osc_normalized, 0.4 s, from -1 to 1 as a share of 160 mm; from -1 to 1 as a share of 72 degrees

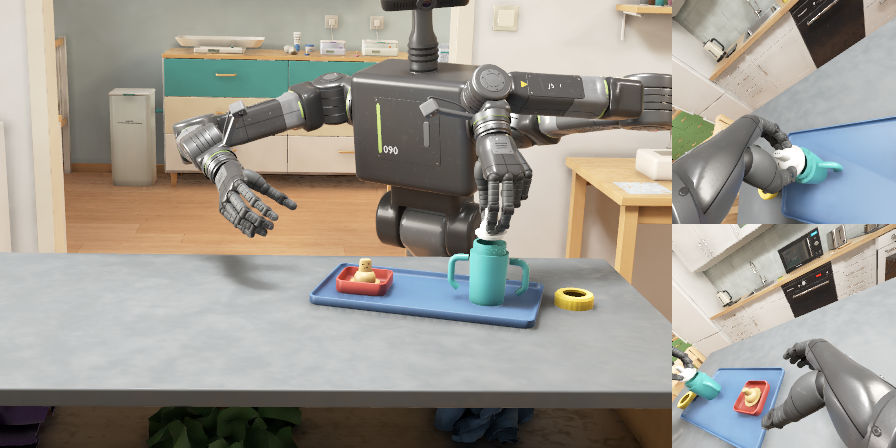R 599 39 124, -27 84 -47, 95 31 0, 90, tips 15 -6 125, 21 99 125, 4 99 125, -13 99 122, -28 99 105. L 492 380 139, 1 0 -100, -70 -71 0, 26, tips 15 -27 124, 24 -67 125, 6 -68 125, -10 -43 58, -21 -42 52. Base. Camera 1924 1037 530, -81 -54 -25, -56 83 2

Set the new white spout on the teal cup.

[0.000, 0.000, 0.000, 0.000, 0.000, 0.000, -0.88, 0.000, 0.000, 0.000, 0.000, 0.000, 0.000, 0.000, 0.000, 0.000, 0.000, 0.000, 0.000, 0.000, 0.000, 0.000, -0.005, -0.004, -0.054, -0.009, -0.017, 0.000, 0.77, -0.006, 0.026, 0.006, 0.006, -0.023, 0.001, 0.000, -0.006, 0.006, 0.000, 0.000, 0.000, 0.000, 0.000, 0.000, 0.000, 0.000, 0.000]
